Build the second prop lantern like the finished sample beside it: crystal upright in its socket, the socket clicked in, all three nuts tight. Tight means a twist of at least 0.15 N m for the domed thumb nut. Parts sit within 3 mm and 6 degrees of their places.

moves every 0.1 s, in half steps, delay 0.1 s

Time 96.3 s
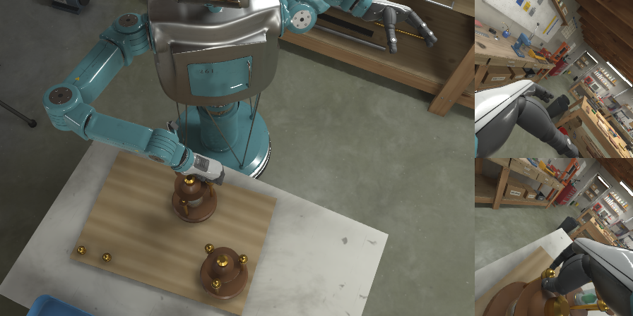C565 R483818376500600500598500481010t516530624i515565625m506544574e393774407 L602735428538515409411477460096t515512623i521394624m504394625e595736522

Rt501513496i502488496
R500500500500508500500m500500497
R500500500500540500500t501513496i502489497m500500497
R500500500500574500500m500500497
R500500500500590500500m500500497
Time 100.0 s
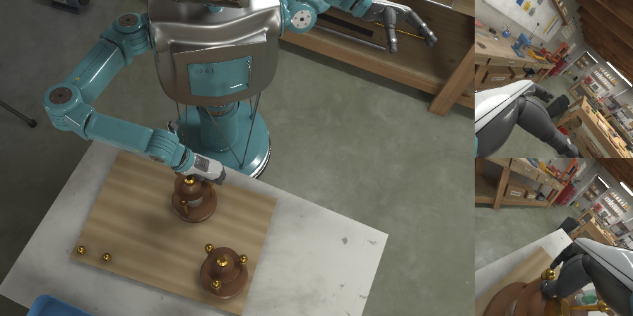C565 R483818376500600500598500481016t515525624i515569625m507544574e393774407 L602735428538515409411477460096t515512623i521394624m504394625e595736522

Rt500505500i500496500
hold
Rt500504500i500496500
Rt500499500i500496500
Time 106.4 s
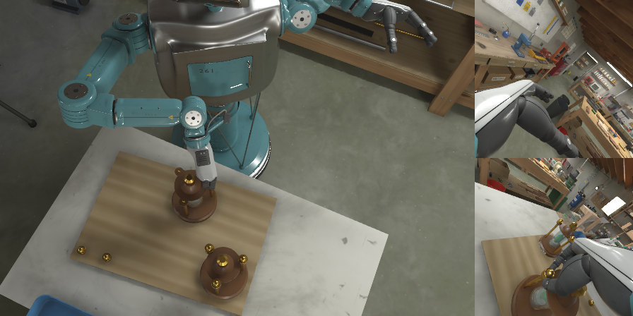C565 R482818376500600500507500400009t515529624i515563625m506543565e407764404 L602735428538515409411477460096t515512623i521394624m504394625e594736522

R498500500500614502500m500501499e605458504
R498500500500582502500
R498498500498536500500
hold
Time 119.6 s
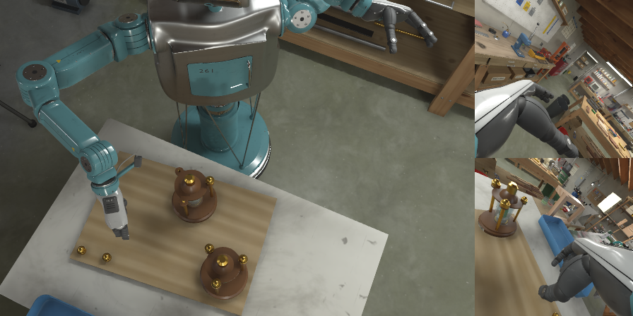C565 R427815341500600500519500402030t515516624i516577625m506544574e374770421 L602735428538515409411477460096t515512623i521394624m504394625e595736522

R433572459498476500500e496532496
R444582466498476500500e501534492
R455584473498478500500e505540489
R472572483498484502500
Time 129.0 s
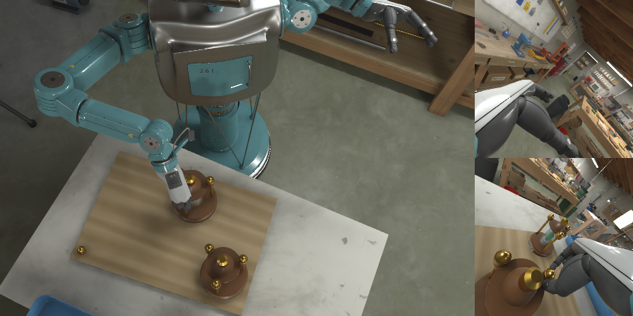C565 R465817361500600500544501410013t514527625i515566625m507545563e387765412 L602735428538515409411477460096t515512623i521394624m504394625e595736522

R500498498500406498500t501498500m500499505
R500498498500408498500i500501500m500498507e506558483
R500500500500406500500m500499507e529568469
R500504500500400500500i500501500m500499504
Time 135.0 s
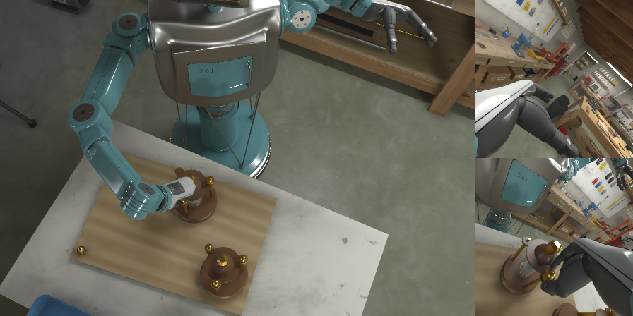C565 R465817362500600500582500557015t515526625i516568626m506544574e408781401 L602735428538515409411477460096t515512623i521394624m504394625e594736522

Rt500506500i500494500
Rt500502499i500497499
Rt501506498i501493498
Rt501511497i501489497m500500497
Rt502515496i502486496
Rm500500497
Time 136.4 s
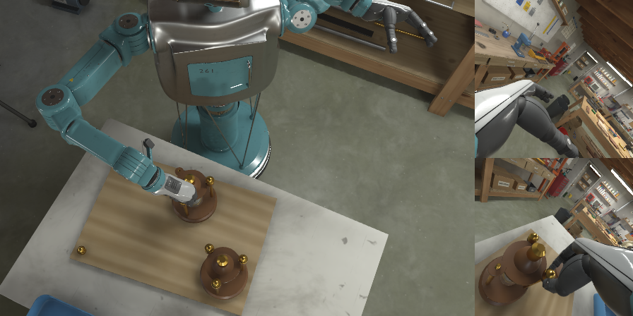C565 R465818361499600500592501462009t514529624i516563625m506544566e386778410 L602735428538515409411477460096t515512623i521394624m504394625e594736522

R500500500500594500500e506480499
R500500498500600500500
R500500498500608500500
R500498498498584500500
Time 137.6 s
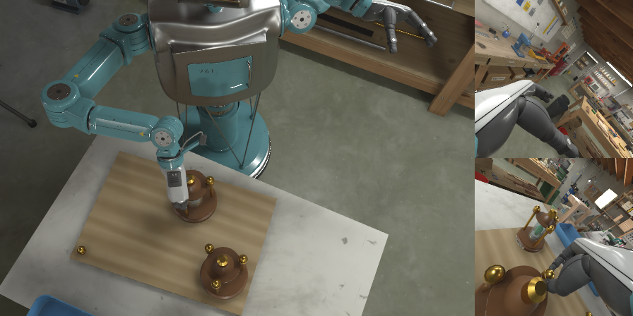C565 R465817361500600500509500400011t514528625i516563626m507545563e392771408 L602735428538515409411477460096t515512623i521394624m504394625e594736522

R500500500500460500500t500498500i500502500
R500502500502422502500t500497500i500503500
R500502500502402500500t500497499
R500500500500400498500t500499500i500503500m500500503
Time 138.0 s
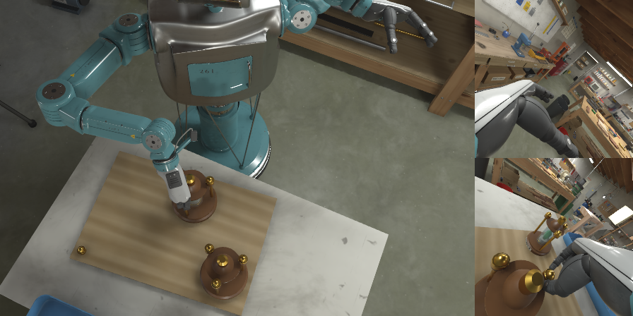C565 R465818361499600501547501412015t514525625i516567626m507544563e385775411 L602735428538515409411477460096t515512623i521394624m504394625e594736522

R500500500500402498500t501500500m500499506
R500500500500404498500m500500506
R502500500500402500500i499500500m500500506
R502500500500398500500m500500506e553518468
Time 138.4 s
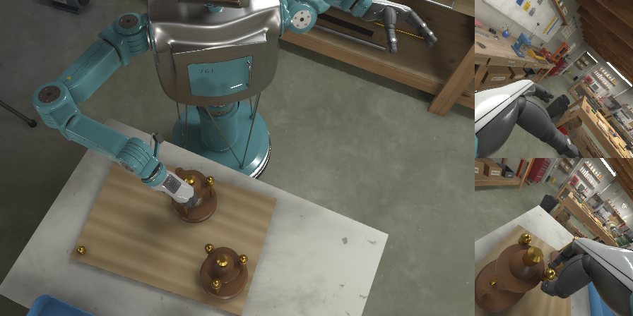C565 R465817361500600500593500464017t515524624i516569626m507543569e387781409 L602735428538515409411477460096t515512623i521394624m504394625e594736522

R502500500500392500500m500500502
R500500502500390498500m500500502
R500502502500396500500m500500502
R500500502500434500500
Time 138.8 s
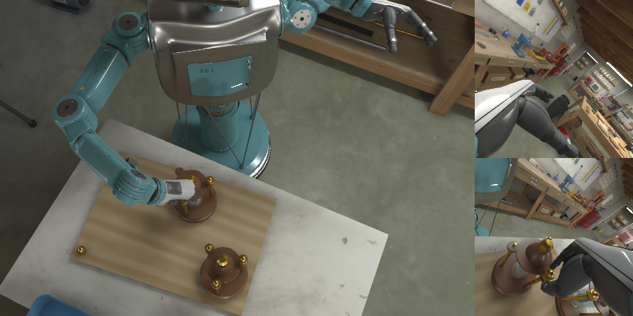C565 R465817361501600500591499540017t515524624i515569626m507543572e405783401 L602735428538515409411477460096t515512623i521394624m504394625e594735522

hold
R498500500498496502500
hold
hold
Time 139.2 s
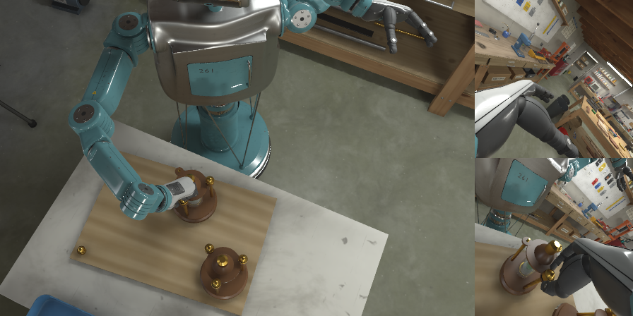C565 R465817362501600500582499558017t515524624i515569626m507543574e408783401 L602735428538515409411477460096t515512623i521394624m504394625e594735522

Rt500503500i500496500
Rt500506500i500493500
hold
Rt501505500i501493500
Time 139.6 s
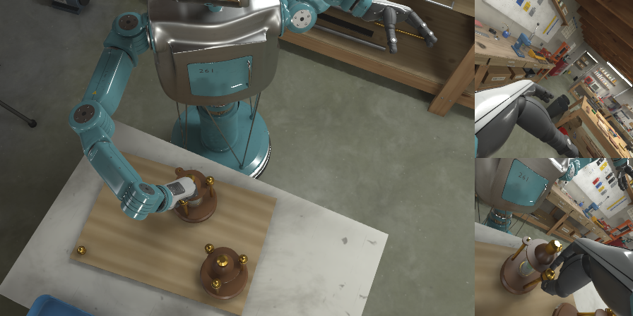C565 R465817362500600500582500558012t515527625i515566626m507543574e408783401 L602735428538515409411477460096t515512623i521394624m504394625e594735522

Rt501502500i501495499
Rt501507498i502491497m500500498
Rt501512496i502487495m500500497
Rt501514496i502486495m500500497
R500500500500508500500t501513496m500500497e488494503
R500500498500548500500m500500497e449496514
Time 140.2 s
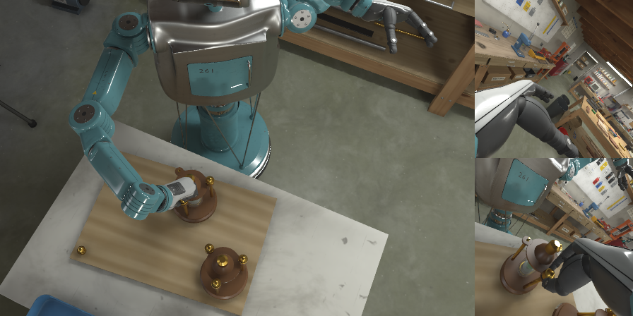C565 R465818362500600500582500558008t515530624i516563626m507543572e408783400 L602735428538515409411477460096t515512623i521394624m504394625e594736522

R498500498500588502500m500500497
R498500498500610500500m500500497
R498500498500614498500e412484544
R498498498500606498500m500500497
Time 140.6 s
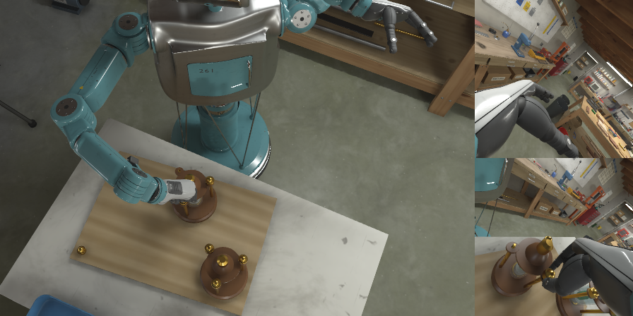C565 R465818361499600500600501508008t515530624i516563625m507543568e394782406 L602735428538515409411477460096t515512623i521394624m504394625e594736522

R498500500500600498500
R498500498498596498500m500500497
R498498498498594500500
R498500500500598500500e519488490
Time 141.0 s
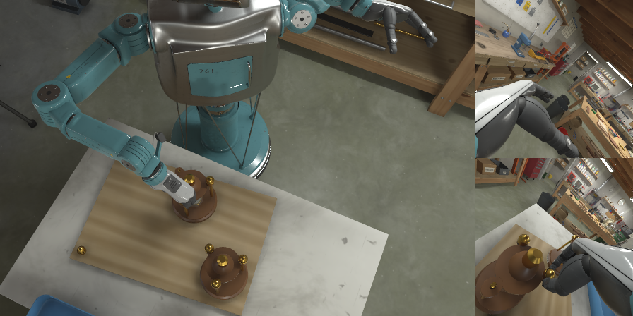C565 R465818361500600500578500438008t515530624i516563625m507544565e384777412 L602735428538515409411477460096t515512623i521394624m504394625e594736522

R500500500500606500500m500501499
R500498498498598500500
R500498498498558500500
hold
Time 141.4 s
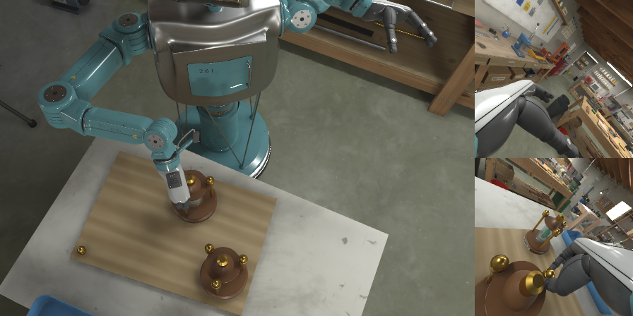C565 R465818361500600500518500402009t515530624i516562625m507544563e391774408 L602735428538515409411477460096t515512623i521394624m504394625e594736522

hold
R498498500500500500500
hold
Rt501508498i501492498
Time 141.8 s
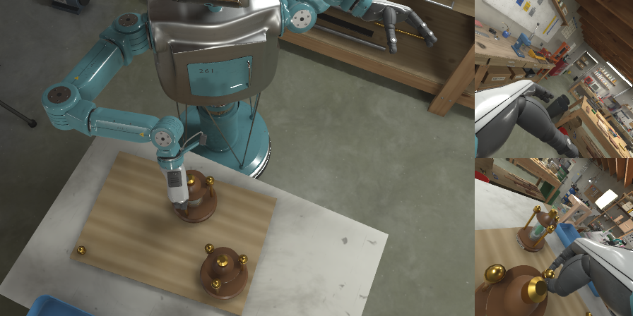C565 R465818361500600500509500400009t515529624i516562625m507544563e392773407 L602735428538515409411477460096t515512623i521394624m504394625e594736522

R500500500t500502500i500498500
R500500500500498500500t500499500i500501500
R500500500500490500500t500499500i500501500
R500500500500474500500t500498500i500502500
R500500500502438500500t500498500i500502500
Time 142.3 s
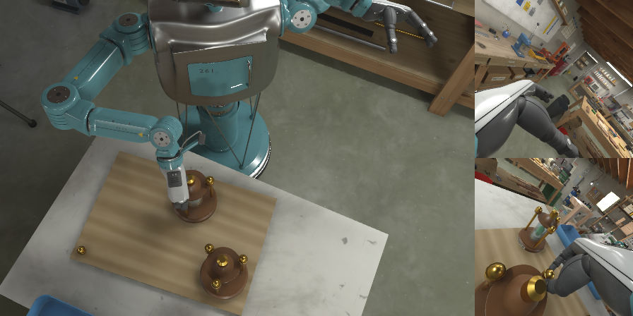C565 R465818361500600500518500402012t515527624i516564626m507544563e390774408 L602735428538515409411477460096t515512623i521394624m504394625e594736522

R500500500502408500500t500497500i500503500e458514523
R500500500500400498500t500498500i500503500m500500501
R502500500500400498500t500499500m500499503
R502500500500402498500m500499506
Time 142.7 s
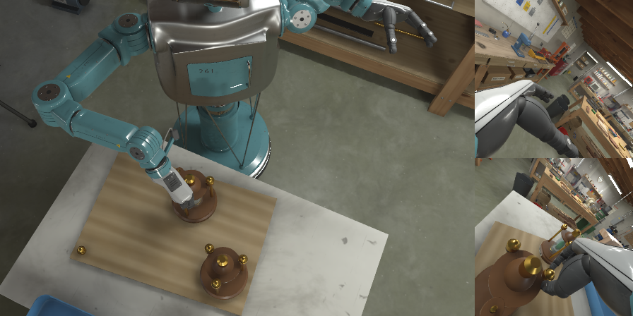C565 R465818361499600500570501429016t515525624i516567626m507544564e385776411 L602735428538515409411477460096t515512623i521394624m504394625e594736522

R502500500500400498500i500501500m499500506
R500500500500396500500m499500506
R500500500500392500500m500500505
R500500502500390500500e584504460
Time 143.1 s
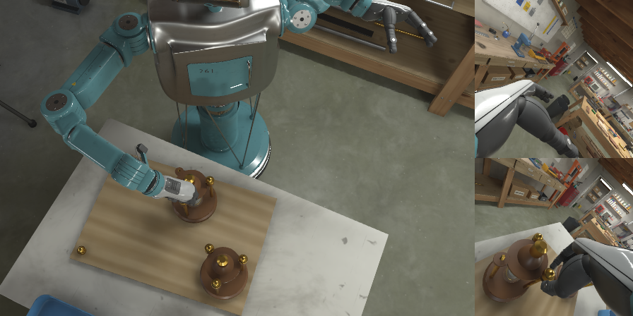C565 R465817361500600500600500496017t515524624i516569626m506543571e389782408 L602735428538515409411477460096t515512623i521394624m504394625e594736522

R500502502500392500500m500500502
R502500502500422500500
R502500502500464500500
hold
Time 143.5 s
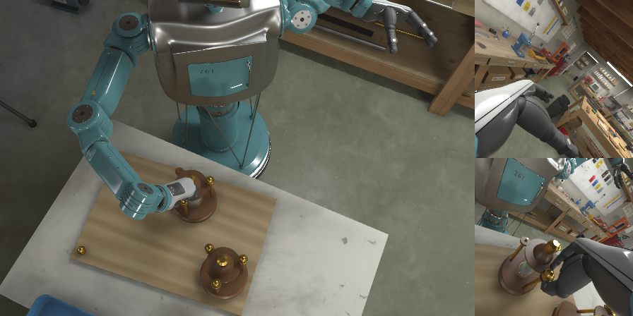C565 R466818361501600501582499557016t515524624i516569626m506543574e408783400 L602735428538515409411477460096t515512623i521394624m504394625e594736522

hold
hold
hold
Rt500504500i499495500
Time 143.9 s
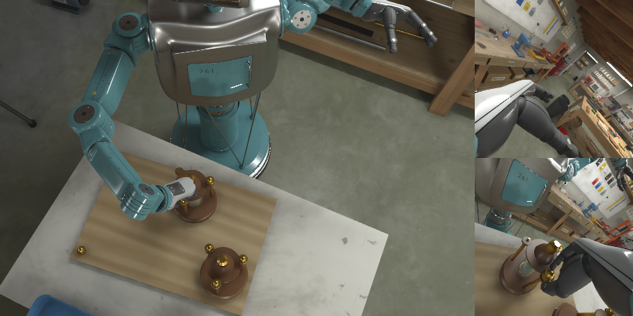C565 R465817361501600500582499558016t515524624i516569626m506543574e408783400 L602735428538515409411477460096t515512623i521394624m504394625e594736522

Rt500505500i499494500
Rt500505500i500493500
Rt501500500i501493500
Rt500504499i501494498
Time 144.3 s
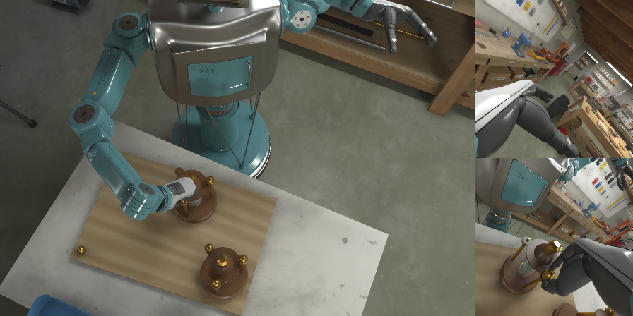C565 R465817362501600500582499558011t515527625i515564627m506543574e408783400 L602735428538515409411477460096t515512623i521394624m504394625e594736522

Rt501510497i502490496m500500498
Rt501515496i502486495m500500497
Rm500500497
R498500500500514502500m500500497
R498500498500556502500m500500497
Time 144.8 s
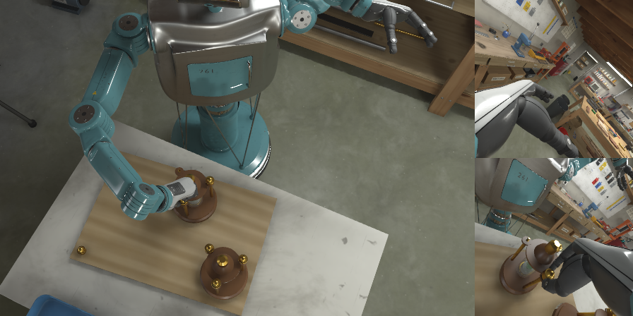C565 R465818361501600500582499558010t515528624i515563626m506543571e408783400 L602735428538515409411477460096t515512623i521394624m504394625e594736522

R498500498498594500500m500500497e403498535
R498500500498612500500
R498500500500612498500m500500497
R498500498500606498500
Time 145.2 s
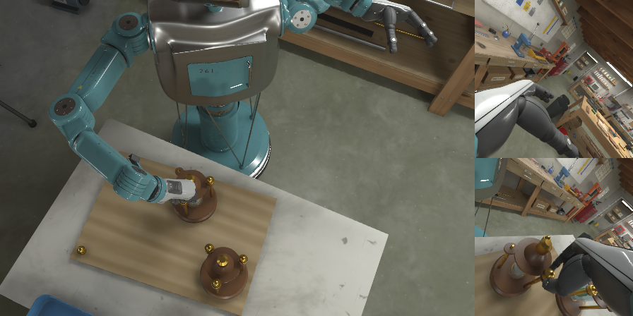C565 R465818361498600500600502504009t514529624i515563626m506544568e393782406 L602735428538515409411477460096t515512623i521394624m504394625e594736522

R498500498500602498500e463470526
R498500500500600498500t503513497m500500497
R500500500500600498500
R500500500500604500500e523494485
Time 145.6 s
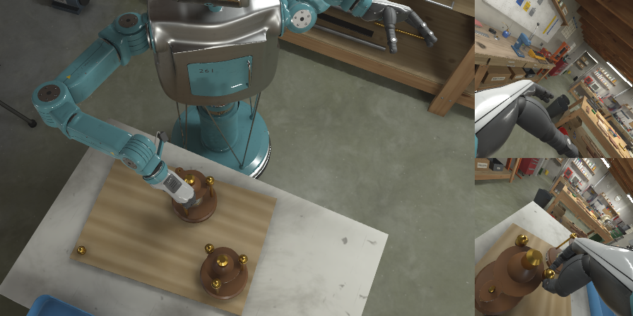C565 R465818361500600501569501427009t514529624i515563626m507544564e385776411 L602735428538515409411477460096t515512623i521394624m504394625e594735522

R500500500498608500500m500501499
R500500500498584500500
R500498500498542500500
hold
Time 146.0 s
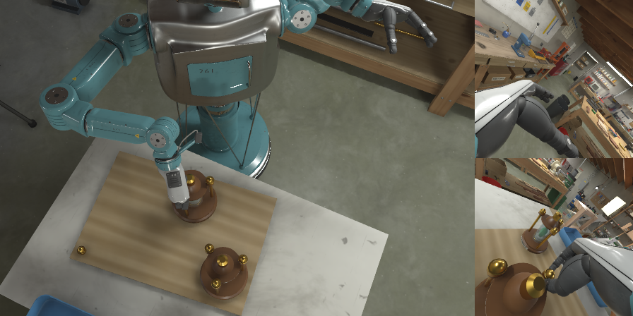C565 R465818361501600500511500401010t514529624i515563626m507545563e392775407 L602735428538515409411477460096t515512623i521394624m504394625e594736522

hold
Rt504513496i502488496
R500500500t502506499i501494499
R500500500500498500500t499500500i500501500
R500500500500492500500t500499500
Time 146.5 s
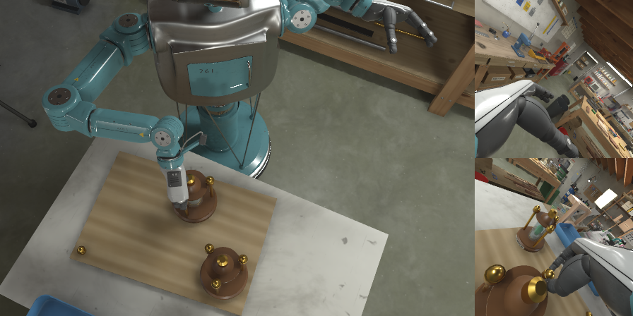C565 R465818361500600500509500400011t514528624i515563626m507545563e392775407 L602735428538515409411477460096t515512623i521394624m504394625e594736522

R500502500500478500500t500499500i500501500
R500502500502444502500t500498500i500502500e466506518
R500500500502412502500t500497500i500503500
R500498500500398500500i500504500
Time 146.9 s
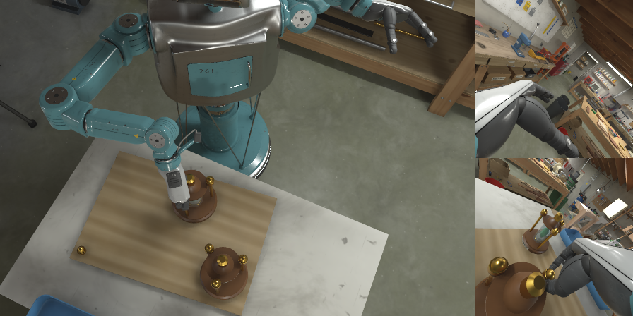C565 R465818361500600500529501404014t514526625i515565626m507545563e389776409 L602735428538515409411477460096t515512623i521394624m504394625e594736522

R500500500500398498500t501499500m500499504
R500500500500400498500m500498507
R500500500500400498500m500499508
R500500500500396498500m500500503
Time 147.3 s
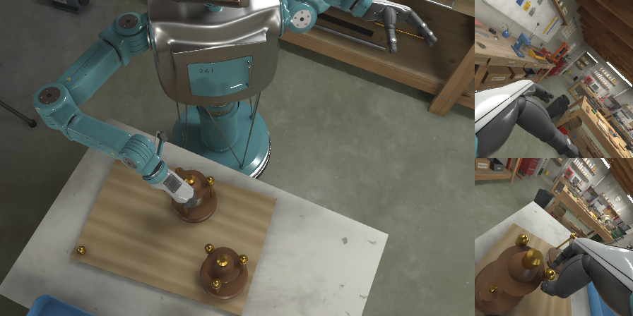C565 R465818361499600500590501457017t515524625i515569626m507543568e386782410 L602735428538515409411477460096t515512623i521394624m504394625e594736522

R500500500500392500500m500500502e563512465
R502500500500390500500m500500502
R502500500500390500500
R502500502500418500500m500500502
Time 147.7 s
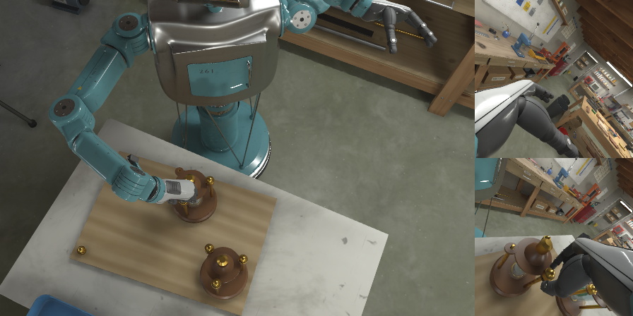C565 R465818361500600500597500524017t515524625i515570626m507543571e397784404 L602735428538515409411477460096t515512623i521394624m504394625e594736522

R500500502500460502500m500500502
hold
Rm500501502
R500500500t500501500i500497500
